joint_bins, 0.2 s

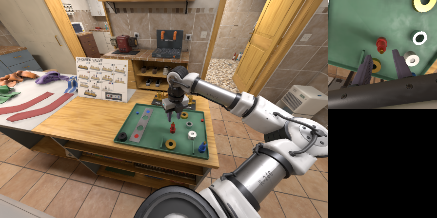R joints 52 101 -74 120 -73 97 33, 634 68 977, 1 0 -100, 61 -80 0, 40. Torso joints 582. Base. Camera 251 21 1381, 72 19 -67, 25 -97 0

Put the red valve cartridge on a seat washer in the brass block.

129 123 120 134 120 122 130 92 128 128 128 128
